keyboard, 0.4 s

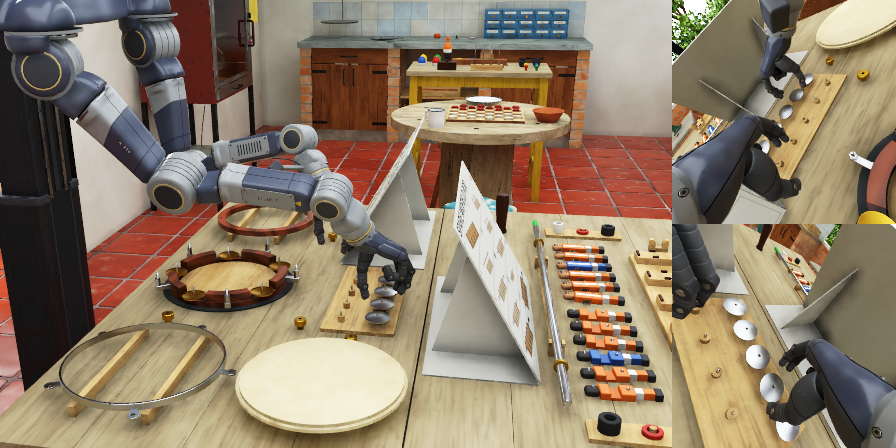R 84 601 1331, -1 100 0, 91 1 41, 57, tips 15 11 124, 24 83 126, 7 83 126, -10 40 66, -21 39 60. L -10 567 1501, -1 100 0, -76 -1 65, 57, tips 15 -11 124, 24 -83 125, 6 -83 125, -10 -40 66, -21 -39 59. Base. Camera 654, 0 33 94, 100 1 0

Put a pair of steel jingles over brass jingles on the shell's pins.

L> d82 f10 s34
